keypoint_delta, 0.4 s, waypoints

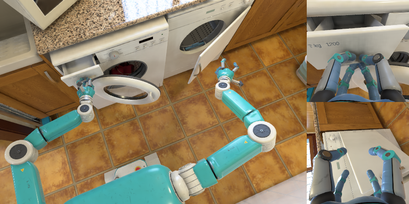R 413 968 519, 36 40 84, -77 64 2, 66, tips 0 -40 123, 39 0 123, 0 39 123, -39 0 123. L -358 940 420, -21 33 92, 64 -66 38, 8, tips 0 12 121, 15 0 122, 0 -9 123, -9 0 123. Camera 1701, 0 95 30, 100 0 0

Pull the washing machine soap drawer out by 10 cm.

R500500500t500501500i500500500m500500500r500500500 L509499476504501501499507496t500502500i502500500m500498500r498500500
